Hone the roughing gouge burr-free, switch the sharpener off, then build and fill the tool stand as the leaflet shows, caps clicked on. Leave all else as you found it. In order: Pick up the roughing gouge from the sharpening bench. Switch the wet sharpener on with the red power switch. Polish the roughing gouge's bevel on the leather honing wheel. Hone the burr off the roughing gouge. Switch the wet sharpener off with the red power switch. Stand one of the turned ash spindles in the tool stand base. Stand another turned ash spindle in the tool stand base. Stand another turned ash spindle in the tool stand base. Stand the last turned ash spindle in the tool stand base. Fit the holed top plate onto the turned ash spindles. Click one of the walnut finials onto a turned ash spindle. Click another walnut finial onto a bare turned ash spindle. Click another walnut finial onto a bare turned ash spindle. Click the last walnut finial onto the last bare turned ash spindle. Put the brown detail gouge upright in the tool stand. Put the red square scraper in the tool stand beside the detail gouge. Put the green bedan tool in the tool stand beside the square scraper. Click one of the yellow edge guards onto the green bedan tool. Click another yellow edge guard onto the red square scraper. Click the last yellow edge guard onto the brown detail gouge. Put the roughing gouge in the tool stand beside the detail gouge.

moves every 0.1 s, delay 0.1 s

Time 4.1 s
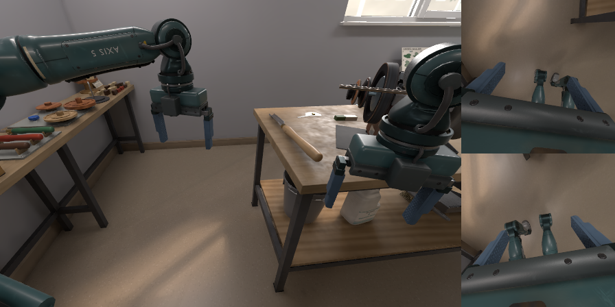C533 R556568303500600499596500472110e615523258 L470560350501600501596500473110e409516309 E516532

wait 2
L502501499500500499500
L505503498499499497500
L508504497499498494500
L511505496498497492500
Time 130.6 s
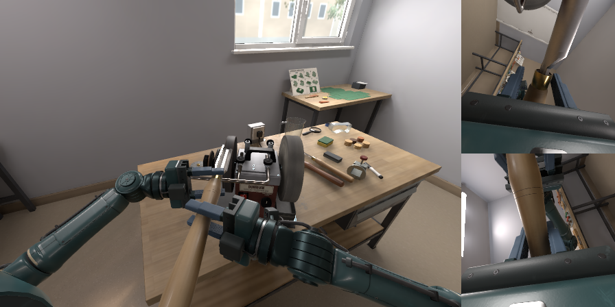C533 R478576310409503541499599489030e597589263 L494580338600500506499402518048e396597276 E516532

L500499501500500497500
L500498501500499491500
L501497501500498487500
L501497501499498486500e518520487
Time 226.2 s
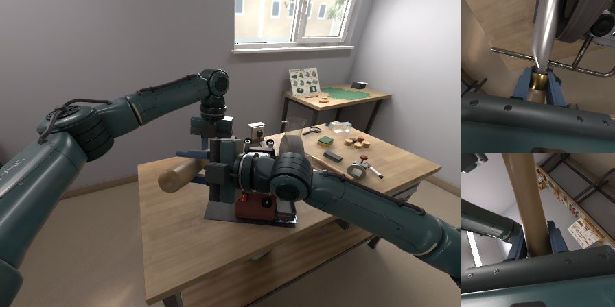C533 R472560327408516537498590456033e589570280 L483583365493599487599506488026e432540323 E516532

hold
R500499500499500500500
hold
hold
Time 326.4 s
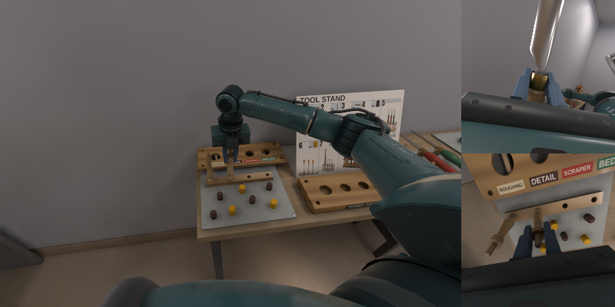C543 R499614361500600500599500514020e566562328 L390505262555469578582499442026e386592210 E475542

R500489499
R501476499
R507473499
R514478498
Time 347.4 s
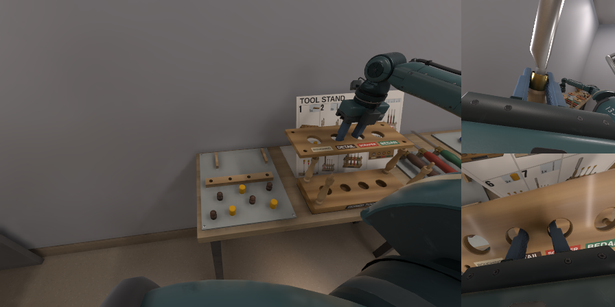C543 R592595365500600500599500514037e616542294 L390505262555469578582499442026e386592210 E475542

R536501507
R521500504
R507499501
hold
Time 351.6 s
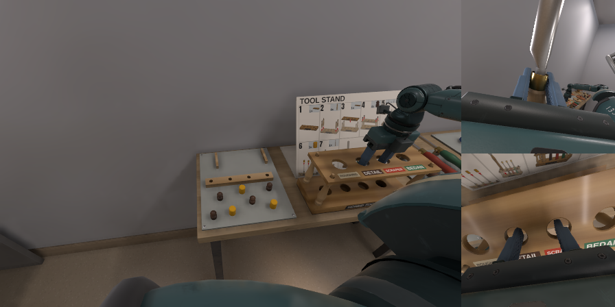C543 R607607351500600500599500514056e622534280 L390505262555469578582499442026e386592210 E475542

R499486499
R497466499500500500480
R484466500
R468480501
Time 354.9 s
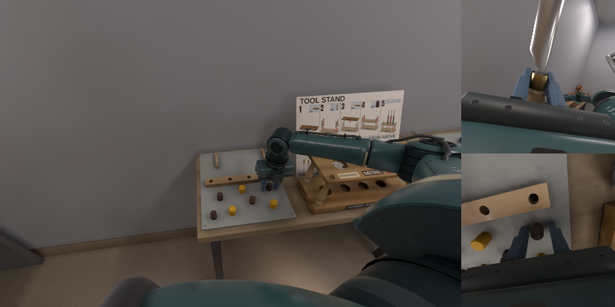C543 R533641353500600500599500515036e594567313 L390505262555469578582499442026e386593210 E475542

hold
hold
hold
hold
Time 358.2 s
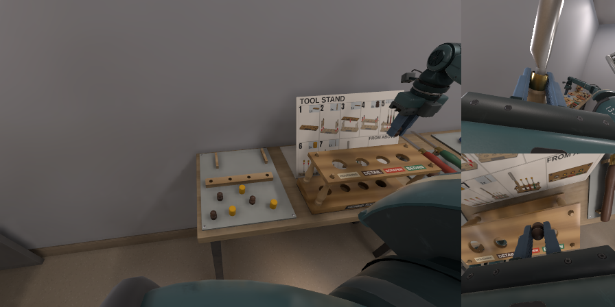C543 R630591368499600500599501515020e615542295 L390505262555469578582499442026e386593210 E475542

R536513506
R524510504
R509505502
hold
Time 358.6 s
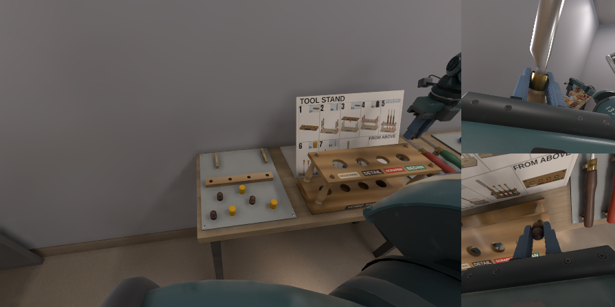C543 R643595369500600500599500514020e610545302 L390505262555469578582499442026e386593210 E475542

hold
R500506497
R500513493
R500514495
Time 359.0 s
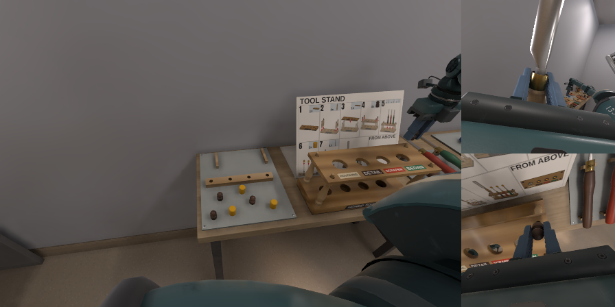C543 R643597369500600500599500515020e612545299 L390505262555469578582499442026e386593210 E475542

R500512499
R500511500
R501510500
R501509500
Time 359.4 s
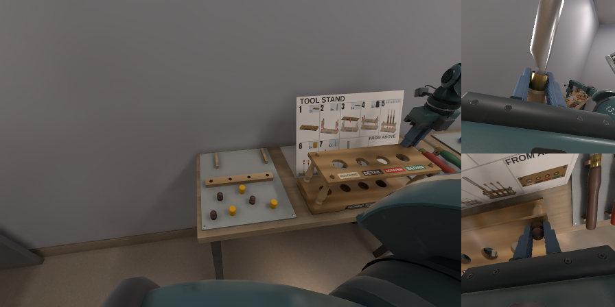C543 R643602368500600500599500515020e613546299 L390505262555469578582499442026e386593210 E475542

R500511500
hold
R501511500
hold
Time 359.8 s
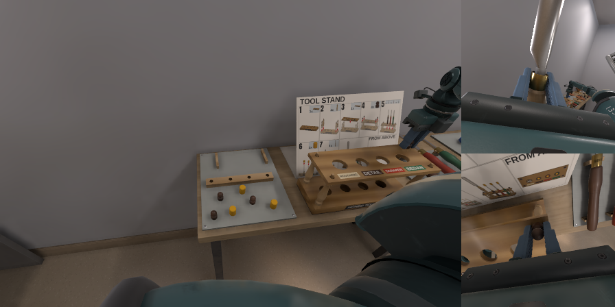C542 R643603368500600501599500514020e613546299 L390506262554469578582499442026e387593211 E475542

hold
R501506501
R501502500498500500516
R501501500499500500500
hold
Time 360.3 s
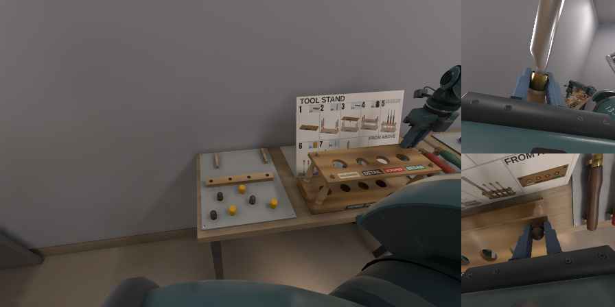C543 R643603368500600500599500514030e612546299 L390505262555469578582499442026e386592210 E475542

hold
R500496500
R499480500
R495464498
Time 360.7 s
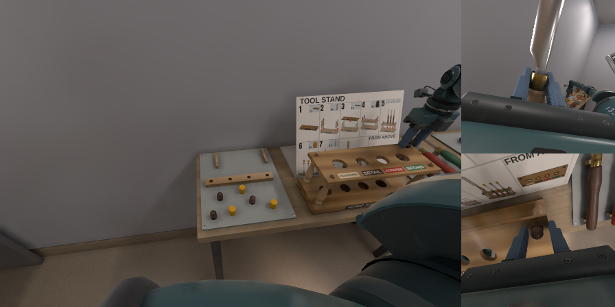C543 R643599368500600500599500514036e613545299 L390505262555469578582499442026e386592210 E475542

R481469495
R465485492
R456497489
R451501487
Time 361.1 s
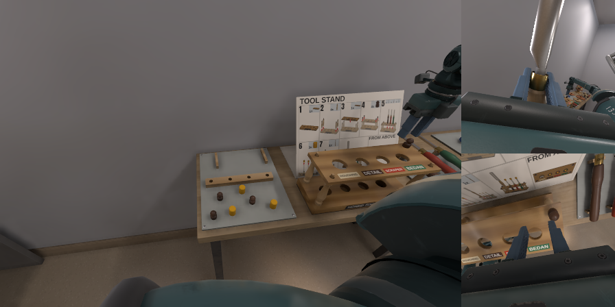C543 R629590365501600500599499514036e618539290 L390505262555469578582499442026e386593210 E475542

R449502487
R449502487
R449502487
R450502488
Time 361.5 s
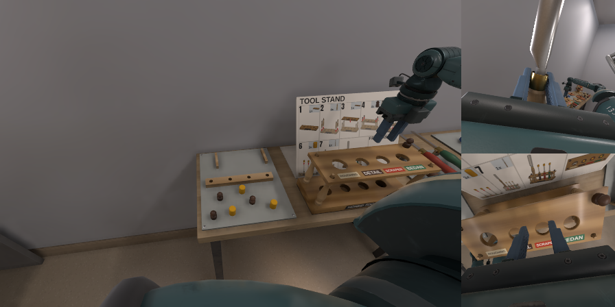C543 R607591359501600500599499515036e620534285 L390505262555469578582499442026e386593210 E475542

R450502488
R449502488
R449502488
R450502488
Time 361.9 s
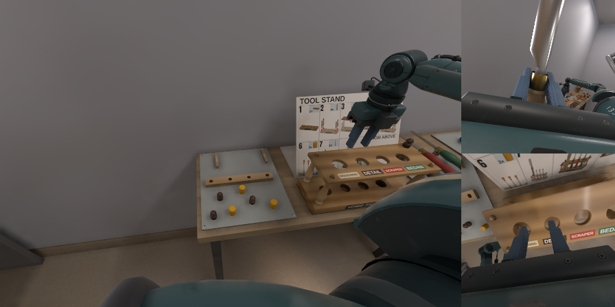C543 R585591353501600500599499514036e619535286 L390505262555469578582499442026e386593210 E475542

R450501487
R450501487499500501500
R450501488
R450502488
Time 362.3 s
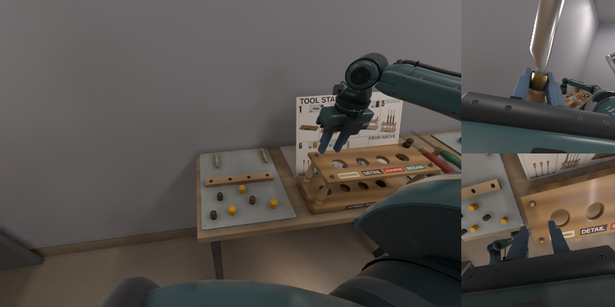C543 R563592348500600500599500514036e615543295 L390505262555469578582499442026e386593210 E475542

R451504488e483518526
R453507489e480516526
R457515491e478520524
R463525493
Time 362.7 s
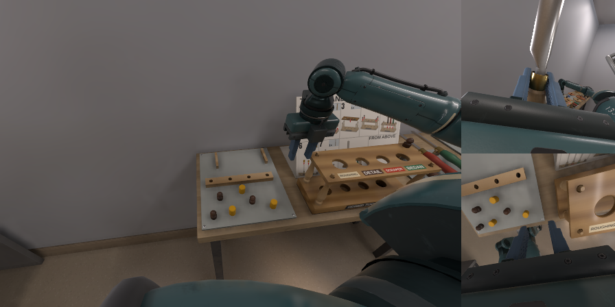C543 R542596343500600500599500514036e606551306 L390505262555469578582499443026e386592210 E475542

R468534494
R470539495
R471541496
R471541496
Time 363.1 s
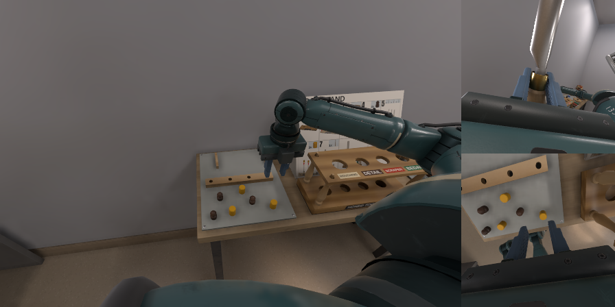C543 R528612341500600500599500514036e597562312 L390505262555469578582499442026e386593210 E475542

R471542496
R473538497
R484523498
R495507499
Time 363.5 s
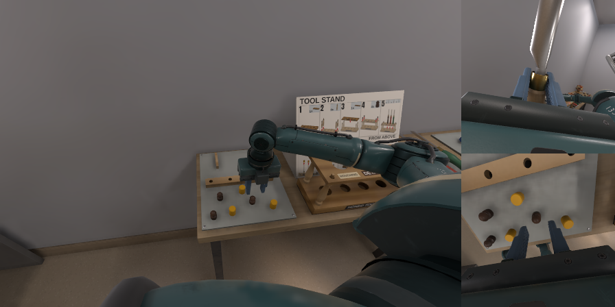C543 R517628339500600500599500514036e588571315 L390505262555469578582499442026e386593210 E475542

hold
hold
hold
hold
R502515500
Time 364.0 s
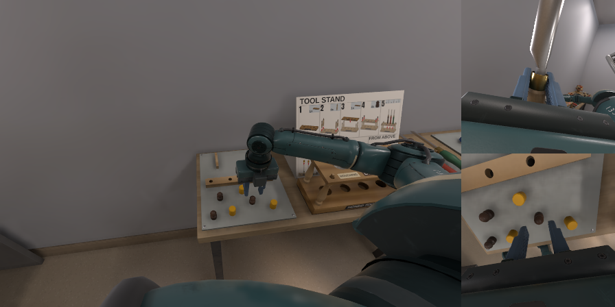C543 R517628339500600500599500514036e588571315 L390505262555469578582499442026e386593210 E475542

R503529501
R502530501
R500524500
R500514499
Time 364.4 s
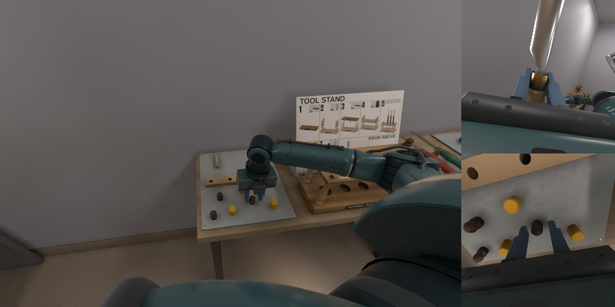C543 R518640339500600500599500514036e587575313 L390505262555469578582499442026e386593210 E475542

hold
hold
R500500500500500500464
R500500500
hold
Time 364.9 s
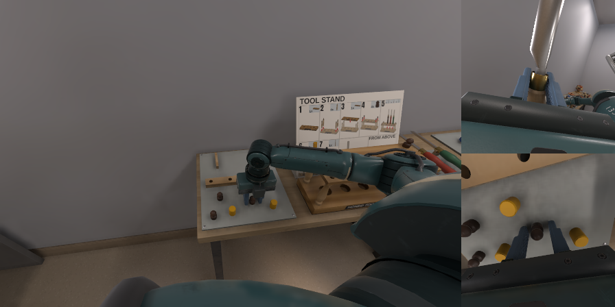C543 R518641339500600500599500514031e587576313 L390505262555469578582499442026e386593210 E475542

hold
hold
hold
R500496500
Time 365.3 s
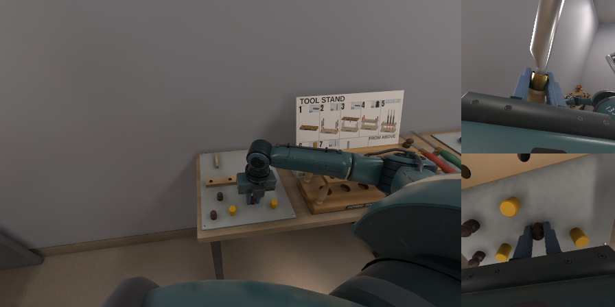C543 R518641339500600500599500514020e587576313 L390505262555469578582499442026e386593210 E475542

R501477500e503489504
R503457499e507481506
R511450498
R520453498
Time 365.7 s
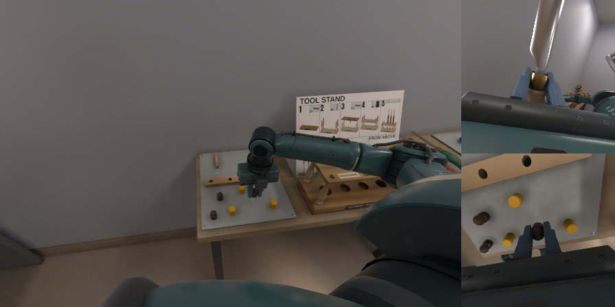C543 R520625339500600501599500514020e591569315 L390505262555469578582499442026e386592210 E475542

R527455498
R531456497
R532457497
R532458498
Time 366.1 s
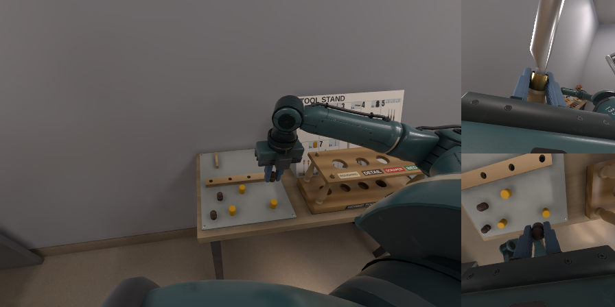C543 R532605338500600501599500514020e602557310 L390505262555469578582499442026e386592210 E475542

R534460498
R536466499
R541476501
R547486503
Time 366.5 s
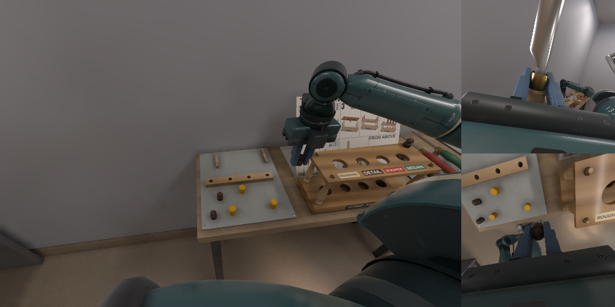C543 R549590338500600500599500514020e613546299 L390505262555469578582499442026e386592210 E475542

R551494504
R553499505
R554501506
R554501506
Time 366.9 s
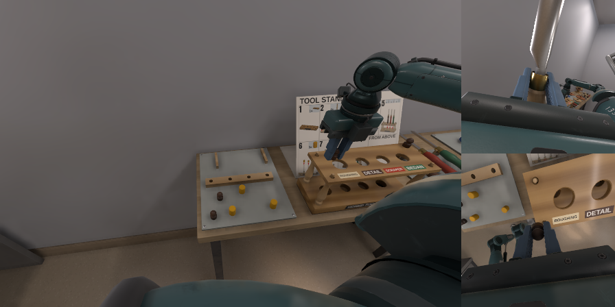C543 R572589340500600500599500514020e621533283 L390505262555469578582499442026e386592210 E475542

R554501506e507485473
R554501506
R553501505501500499500
R553501505
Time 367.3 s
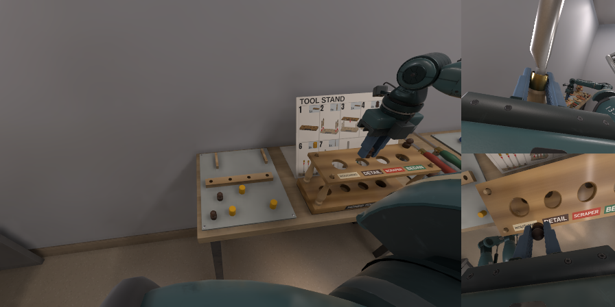C543 R596590342500600500599500514020e623527272 L390505262555469578582499442026e386593210 E475542

R554500506
R554501505
R553501505
R552502505
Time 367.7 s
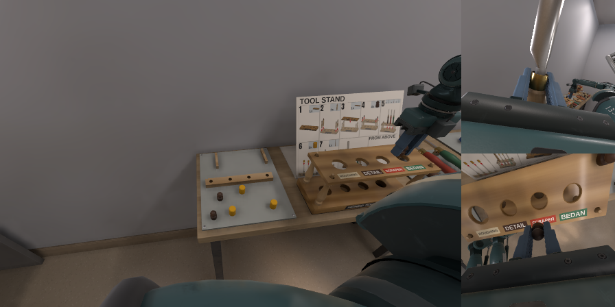C543 R620589345500600500599500514020e623525270 L390505262555469578582499442026e386593210 E475542

R549505505
R546507506
R542511506
R536514505
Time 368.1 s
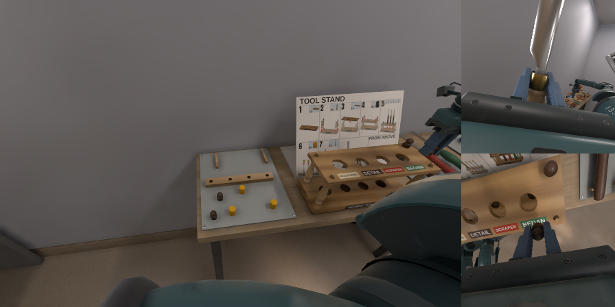C543 R640592347499600500599501514020e622529275 L390505262555469578582499442026e386593210 E475542

R520509503
R506503501
hold
hold
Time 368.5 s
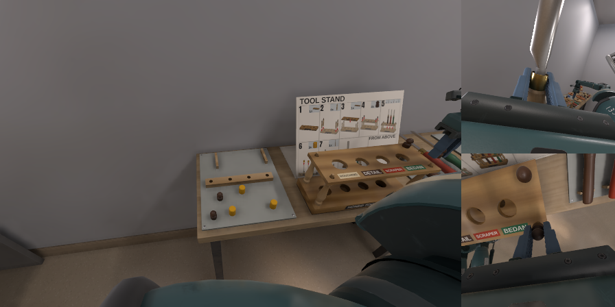C543 R646595348500600500599500515020e622530277 L390505262555469578582499442026e386593210 E475542

R500507496
R500513491
R500514493
R500513498
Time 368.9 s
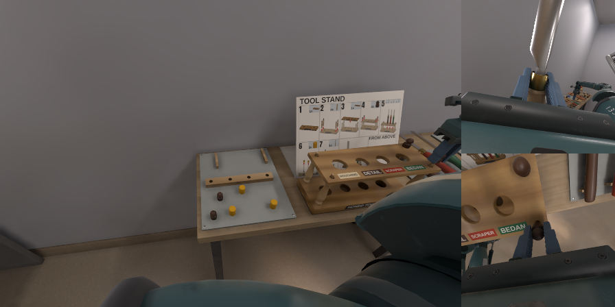C542 R646599345500600500599500514020e622529275 L390505262555469578582499442026e386593210 E475542

R500512501
R500511500
R500510500
R500511500
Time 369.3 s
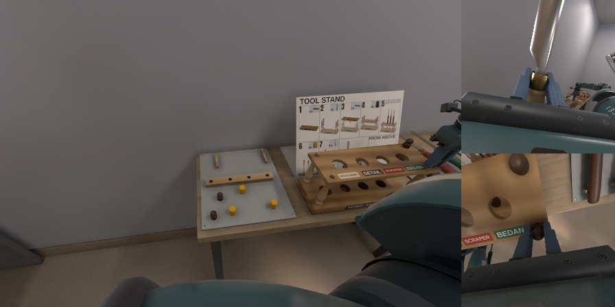C542 R646602346500600501599500514020e623530276 L390506262554469578582499442026e387593210 E475542

R500512500
hold
hold
R500505500
R500502500499500500516
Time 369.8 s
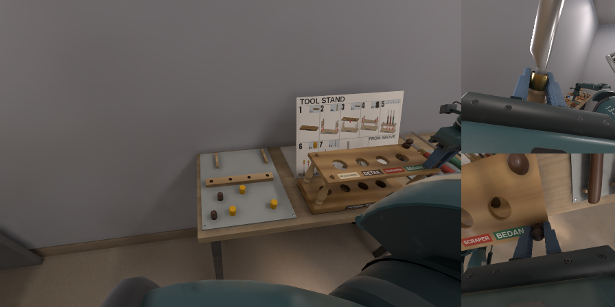C542 R646603346500600501599500514020e623530276 L390506262554469578582499442026e387593210 E475542

R500501500
hold
hold
R500497500
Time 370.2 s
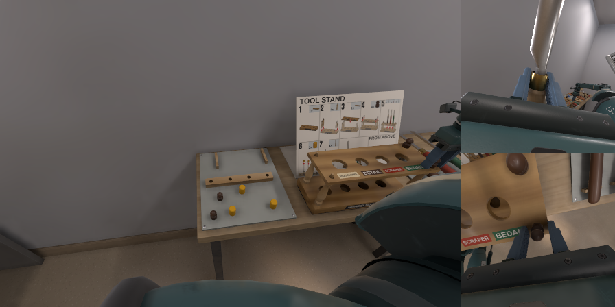C543 R646603345500600500599500514036e622530276 L390505262555469578582499442026e386593210 E475542

R498480500
R494463499
R478469500
R461486502
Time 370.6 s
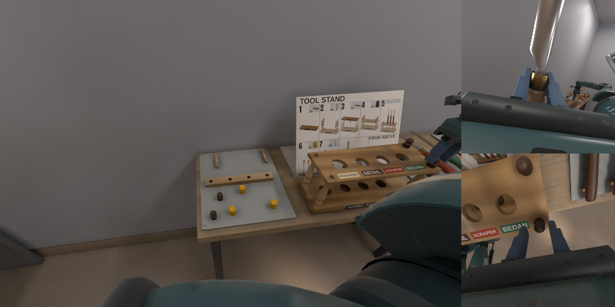C543 R643593345500600500599500514036e623527273 L390505262555469578582499442026e386593210 E475542

R451497503
R447500503
R447501502e500503503
R446501502e500507506
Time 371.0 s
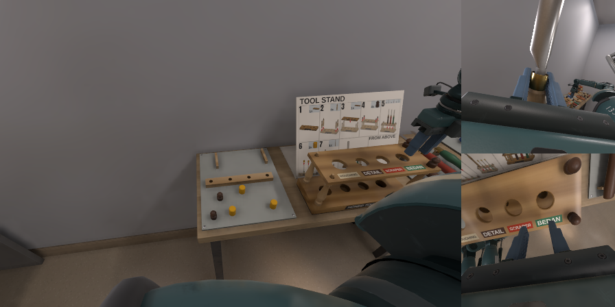C543 R621591347501600500599499514036e623526272 L390505262555469578582499442026e386593210 E475542

R446501503
R446501503
R447502502
R447502502
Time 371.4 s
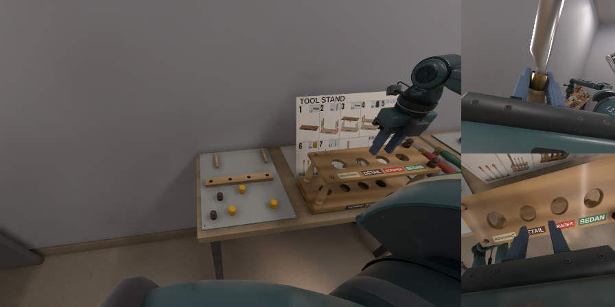C543 R597591348501600500599499514036e622530278 L390505262555469578582499442026e386593210 E475542

R446501502499500501500
R447501502
R446501502
R446501503
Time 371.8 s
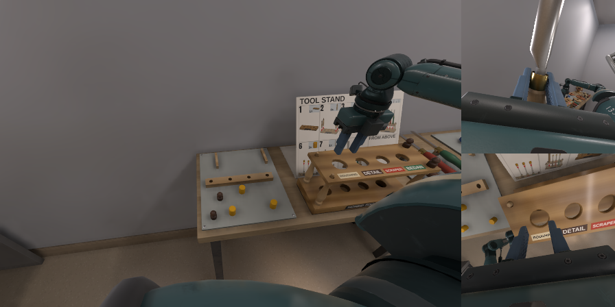C543 R573592348501600500599499514036e618539291 L390505262555469578582499442026e386593210 E475542

R446501503
R447502502
R448505501
R449509500e469521531
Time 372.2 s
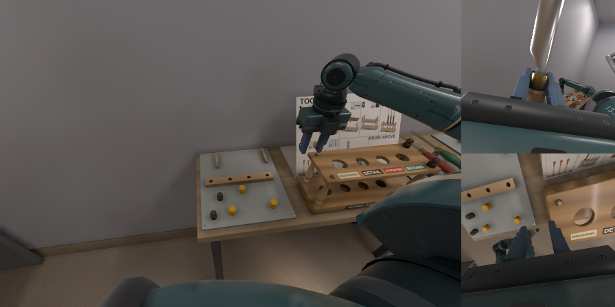C543 R549593350501600500599499514036e606552306 L390505262555469578582499442026e386593210 E475542

R452517498
R454523496500499501500
R456528495
R457530494
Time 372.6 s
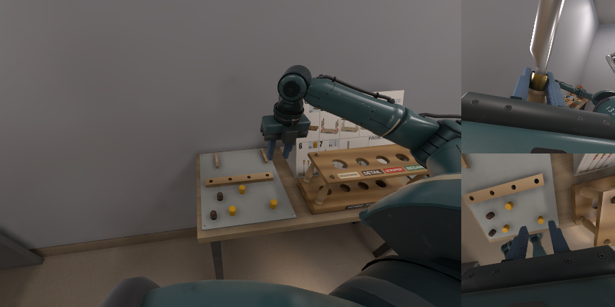C543 R528601348500600500599500515036e592561317 L390505262555469578582499442026e386593210 E475542

R457530493500500500500
R457530493
R457530494
R457531494
